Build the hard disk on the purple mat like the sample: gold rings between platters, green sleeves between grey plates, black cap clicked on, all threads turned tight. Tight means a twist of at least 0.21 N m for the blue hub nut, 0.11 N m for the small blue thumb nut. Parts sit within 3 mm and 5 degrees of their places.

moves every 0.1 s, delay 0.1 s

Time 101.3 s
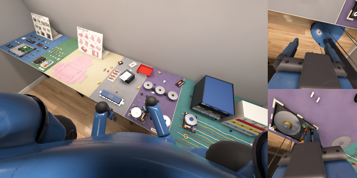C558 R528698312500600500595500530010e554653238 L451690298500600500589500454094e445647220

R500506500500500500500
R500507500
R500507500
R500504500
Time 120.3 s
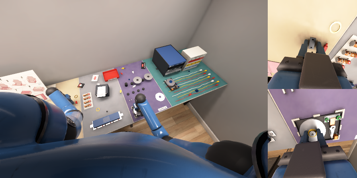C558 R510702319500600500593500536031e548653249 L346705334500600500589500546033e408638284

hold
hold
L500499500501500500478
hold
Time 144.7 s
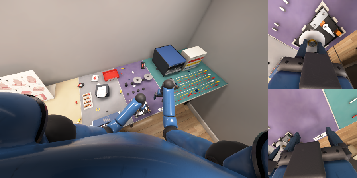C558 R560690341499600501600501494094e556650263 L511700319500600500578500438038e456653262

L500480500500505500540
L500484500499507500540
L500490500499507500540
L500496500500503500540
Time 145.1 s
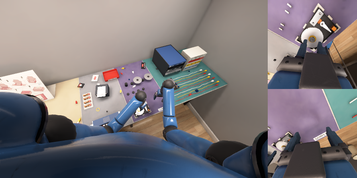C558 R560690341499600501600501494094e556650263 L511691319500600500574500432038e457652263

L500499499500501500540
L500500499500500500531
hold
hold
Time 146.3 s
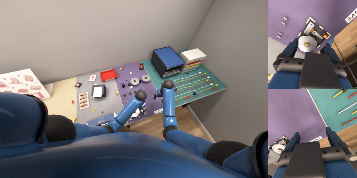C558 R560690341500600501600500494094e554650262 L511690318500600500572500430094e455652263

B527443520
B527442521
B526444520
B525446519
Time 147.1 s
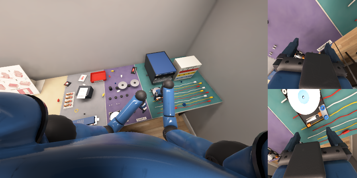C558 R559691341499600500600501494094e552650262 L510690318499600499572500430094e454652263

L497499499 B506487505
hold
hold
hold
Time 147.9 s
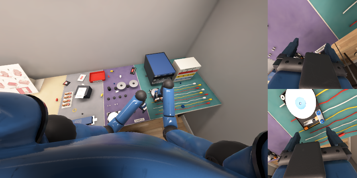C558 R560690341500600501600501494094e556650263 L511690318500600499572500430094e457652263

hold
hold
L493497510
L487495522501499500500
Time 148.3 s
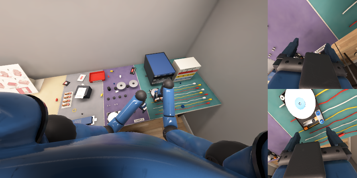C558 R560690341500600501600501494094e556650263 L511690319500600499571500430094e458652263

L480496535
L474498543500499500500
L471498548
L471499548500499500500
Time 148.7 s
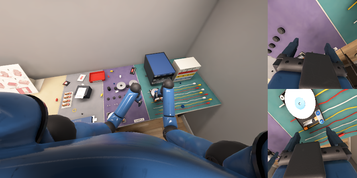C558 R560690341499600501600501494094e556650263 L499689338500600500573500431094e459651272

L471500548
L472500547501499500500
L472499547501498501500
L472499548
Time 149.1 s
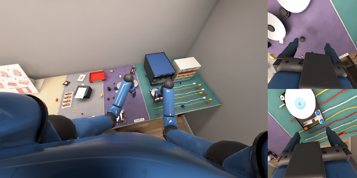C558 R560690341499600501600501494094e556650263 L489689356501600500574499432094e460648282

L471500548501499500500
L471501548501499500500
L473502546500498500500
L476504542
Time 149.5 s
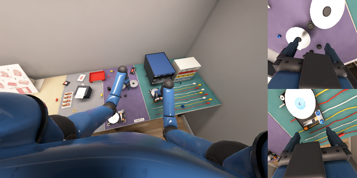C558 R560690341499600501600501494094e556650263 L476689377500600500575500434094e458641298

L483507529
L491509515
L498507505
hold
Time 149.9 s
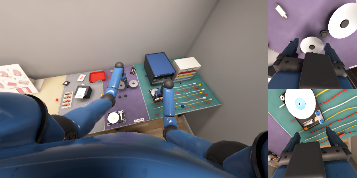C558 R560690341500600500600501494094e556650262 L470692388500600499576499435094e457634309

hold
hold
L500500500
hold
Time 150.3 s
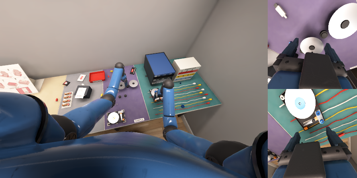C558 R560690341499600501600501494094e556650263 L470693388500600500576500435094e457634309

hold
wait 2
L501503499
L502506499501500501500
L502508499
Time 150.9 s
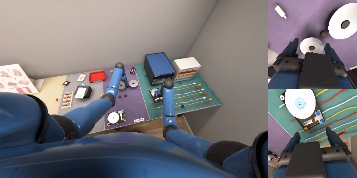C558 R560690341499600501600501494094e556650263 L470694388500600500576500435094e457634309

L501507499
L499504497
L496501494
L495500494
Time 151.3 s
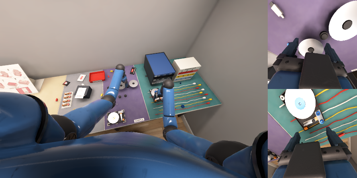C558 R560690341499600500600501494094e556650263 L470696387499600501576501435094e457634308

L496499496
L498500497
hold
hold
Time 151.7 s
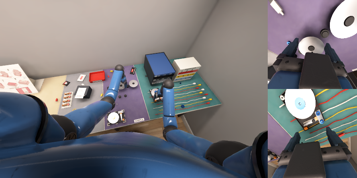C558 R560690341499600500600501494094e556650263 L469696385499600501576501435094e456636306

L499500499500500500490
hold
hold
hold
hold
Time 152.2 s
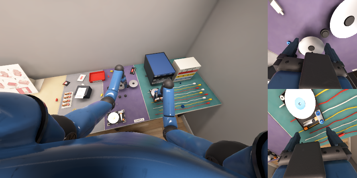C558 R560690341499600500600501494094e556650263 L469696385500600501576501435093e456636306

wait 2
L500498499
L500491496
L499485489
L496486473499501500500
L494492457499502500500
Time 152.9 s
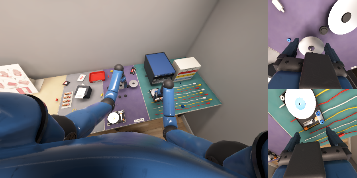C558 R560690341499600500600501494094e556650262 L468692380500600501575501434093e455640300

L493497449500502500500
L493499446500502500500
L492500446499502500500
L492500447499503500500
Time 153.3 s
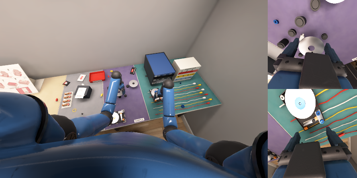C558 R560690341499600500600501494094e556650263 L465691360500600501573501432093e453648285

L493500447499503500500
L493500446499502500500
L492500446500502500500
L492501446500503500500
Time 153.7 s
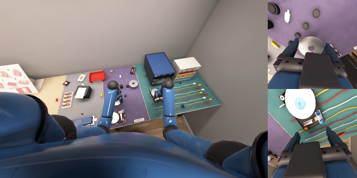C558 R560690341499600500600501494094e556650263 L462690337500600501571501430093e449653263

L493501447499503500500
L493503448499502500500
L493508451500502500500
L494512457500502500500
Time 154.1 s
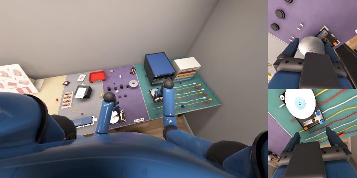C558 R560690341499600500600501494094e556650263 L459692314500600501568501427093e445652240

L496515472
L498515488
L499509497
hold
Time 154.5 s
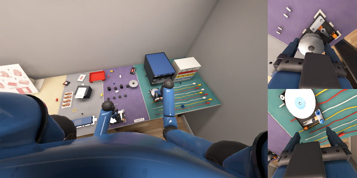C558 R560690341499600501600501494094e556650263 L457698304500600501567501426093e442649226

hold
hold
hold
hold
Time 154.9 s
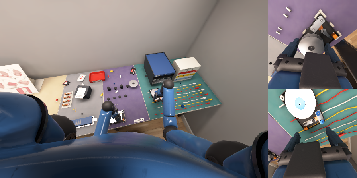C558 R560690341499600501600501494094e556650263 L457698304500600501567501426093e442649225

hold
L501504501499500500500
L502507501
L502506500
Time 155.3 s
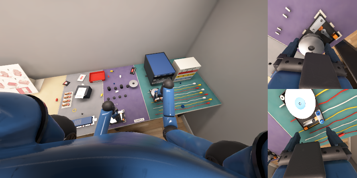C558 R560690341499600501600501494094e556650263 L457699304500600500567500426093e442649226

L501504500
L500504500
L500505500
L500504499
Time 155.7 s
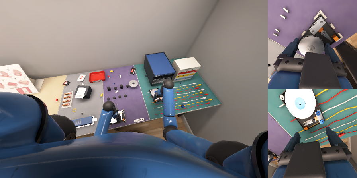C558 R560690341499600501600501494094e556650263 L458701304500600500567500426093e442649226

hold
hold
L500500500
L500500500500500500510
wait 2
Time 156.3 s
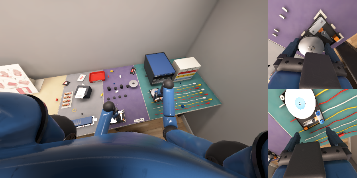C558 R560690341499600501600501494094e556650263 L458702304500600500567500426093e442649226

L502497502
L503494503
L502488502
L501483503
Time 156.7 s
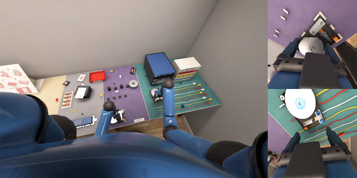C558 R560690341499600501600501494094e556650263 L458701305500600500567500426094e442649227

L500480513500495500500
L499481525500490500460
L498487536499486500460
L498494543499483500460
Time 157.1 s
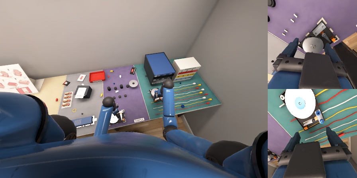C558 R560690341500600501600501494094e556650263 L458692312500600500574500433092e445652239

L498497546500482500460
L498499545500482500460
L497499544500482500472
L497499544501482500500
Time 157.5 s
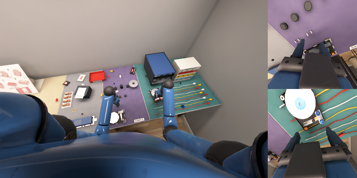C558 R560690341500600501600501494094e556650262 L457691329500600499588499453054e447653253

L497500545501482500500
L497500545501483500500
L495499545500483500500
L494499544500482500500
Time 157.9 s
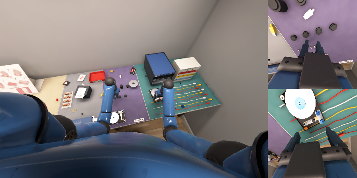C558 R560690341500600501600501494094e556650263 L456691349500600500598500478028e449651272

L494499545501482500500
L493499544501482501500
L490499544501482501500
L488500543501482500500
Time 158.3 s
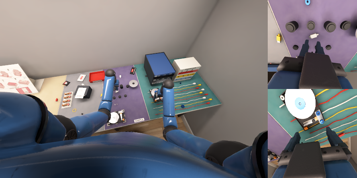C558 R560690341500600501600501494094e556650263 L453691369500600499600500506028e449645291

L486500542500482500500
L484503540500482500500
L485512534501484500500
L489521526501486500500
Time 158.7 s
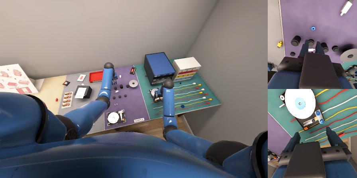C558 R560690341500600501600501494094e556650263 L446692390500600499593500536028e447632312

L493521515501492500500
L498517505
L500510500501500500500
hold
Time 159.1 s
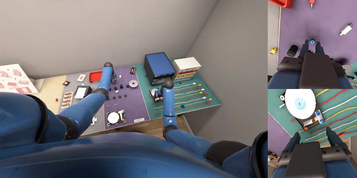C558 R560690341500600500600501494094e556650263 L444701395500600499589500545028e446627317

hold
hold
hold
L501502499500493500500
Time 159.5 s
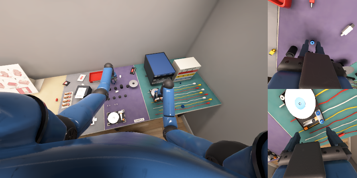C558 R560690341499600501600501494094e556650263 L444701395500600500589500545028e446628317

L501504499500486500500
L501504499500484500500
L501504499500485500500
L500504499500491500500
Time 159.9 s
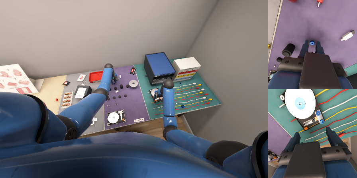C558 R560690341499600501600501494094e556650263 L444702395500600500579500561028e446628317

L500503500500497500500
L500504500
L500506500
L500505500
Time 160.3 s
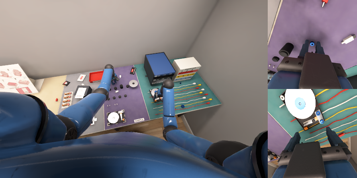C558 R560690341499600501600501494094e556650263 L444705395500600500576500565028e446627317

L500501500
hold
L500500499500500500480
hold
hold
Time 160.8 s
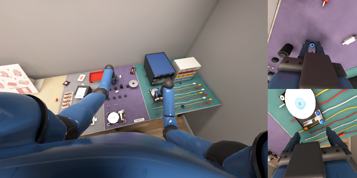C558 R560690341499600501600501494094e556650263 L444706395500600500576500565028e446627317

L500499500
hold
hold
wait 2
L500490500
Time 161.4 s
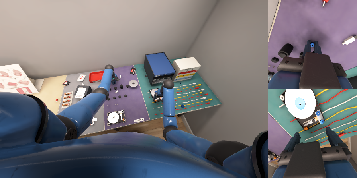C558 R560690341499600501600501494094e556650263 L444705395500600500576500565014e446627317

L501479498500499500500
L503473489500494500500
L505472478500489500500
L507478469499485500500
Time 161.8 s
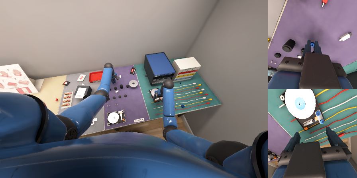C558 R560690341499600500600501494094e556650263 L445696392500600501571499570014e447633310

L509486463499483500500
L510494461499482500500
L510498460499482500500
L510500460500482500500
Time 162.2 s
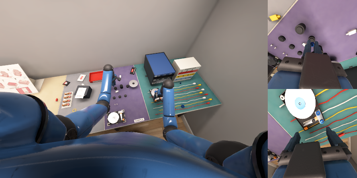C558 R560690341499600500600501494094e556650263 L449691378500600500554500584014e448641299

L510500460500482500500
L510500460499482500500
L510500460499482500500
L510501461500482500500
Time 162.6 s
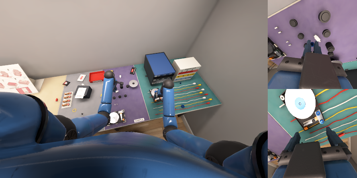C558 R560690341499600500600501494094e556650263 L453691361500600500530500595014e449648283

L510501461500482500500
L510500461499482500500
L510500460499482499500
L510500460500482499500
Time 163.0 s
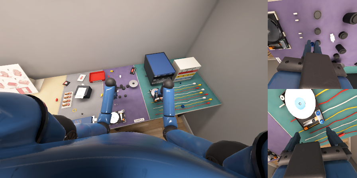C558 R560690341499600500600501494094e556650263 L457691344500600500502500600014e449652267

L510500461500482500500
L510502461499482500500
L510504461499482500500
L509507464500483500500
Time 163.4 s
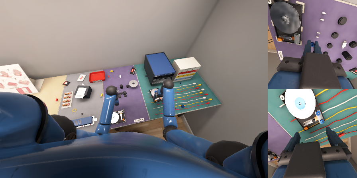C558 R560690341499600500600501494094e556650263 L462691326500600500475500597014e447653251

L508510469500485500500
L505513479500491500500
L502514490
L501509497500499499500
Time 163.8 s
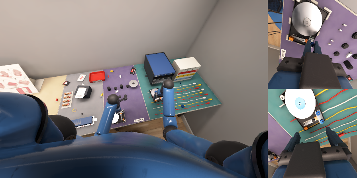C558 R560690341499600501600501494094e556650263 L465695313500600500456499590014e443652238

hold
hold
hold
hold
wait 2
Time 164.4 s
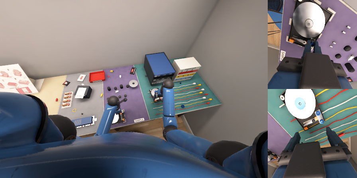C558 R560690341499600501600501494094e556650263 L465698312500600500455500589014e442652237

L499501501499500501500
L499502501
L499505500
L499507500
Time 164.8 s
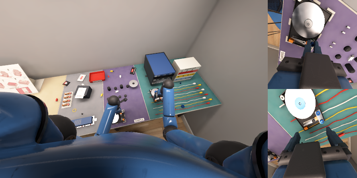C558 R560690341499600501600501494094e556650263 L465698313500600499455500589014e443652237

L500505500
hold
hold
hold
L500500500
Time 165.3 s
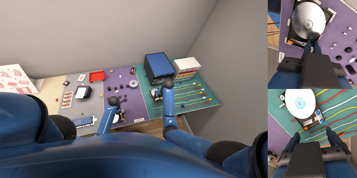C558 R560690341499600501600501494094e556650263 L465700313499600499455500589014e443652237

L500500500500513500500
L500500500500537500500
L500500500500553500500
L500500500500557500500
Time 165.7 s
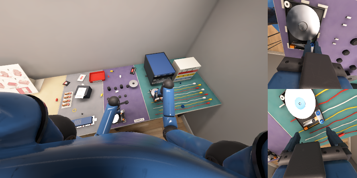C558 R560690341499600501600501494094e556650263 L465700313499600500489500599014e443652237

L500500501500557500500
L500500501500558500500
L500500501500558500500
L500500501500557500500
